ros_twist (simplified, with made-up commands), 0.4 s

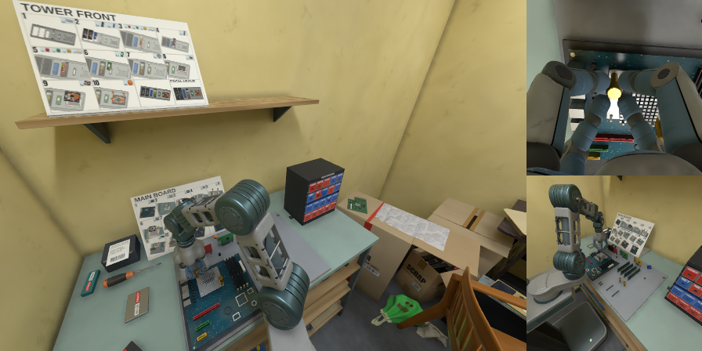R 518 137 85, 0 0 -100, -65 -76 0, 19, tips 0 -20 156, 19 0 157, 0 19 157, -20 0 157. Base. Camera 19 118 740, 76 -44 -48, -50 -87 0

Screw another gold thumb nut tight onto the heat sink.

twist: {linear: {x: 0.000, y: 0.000, z: 0.009}, angular: {x: 0.00, y: 0.00, z: 0.80}}
gripper: {position: 0.021}
thumb: {thumb_x: 0.000, thumb_y: 0.000, thumb_z: 0.000}
index: {index_x: 0.000, index_y: 0.000, index_z: 0.000}
middle: {middle_x: 0.000, middle_y: 0.000, middle_z: 0.000}
ring: {ring_x: 0.000, ring_y: 0.000, ring_z: 0.000}
cmd_vel: {linear: {x: 0.000, y: 0.000}, angular: {z: 0.000}}
